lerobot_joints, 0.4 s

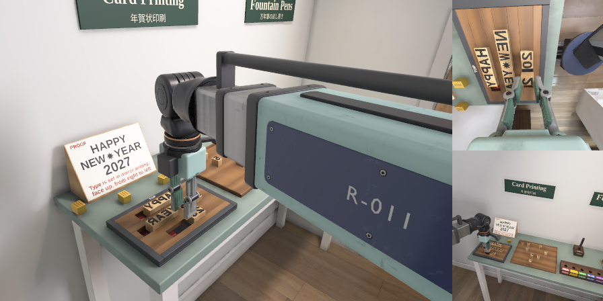R joints 63 85 47 47 0 -85 72, 304 -492 62, 0 -1 -100, -71 70 -1, 23. Torso joints 665. Base. Camera 294 6 434, -12 -89 -44, -99 11 5
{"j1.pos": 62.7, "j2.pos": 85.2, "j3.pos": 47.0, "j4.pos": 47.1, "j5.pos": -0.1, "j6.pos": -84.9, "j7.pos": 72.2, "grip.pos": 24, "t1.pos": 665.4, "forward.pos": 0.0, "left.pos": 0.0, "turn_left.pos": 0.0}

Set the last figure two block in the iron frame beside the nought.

{"j1.pos": 62.7, "j2.pos": 83.5, "j3.pos": 47.8, "j4.pos": 47.8, "j5.pos": -0.1, "j6.pos": -83.2, "j7.pos": 72.1, "grip.pos": 0, "t1.pos": 665.4, "forward.pos": 0.1, "left.pos": -0.1, "turn_left.pos": 0.0}
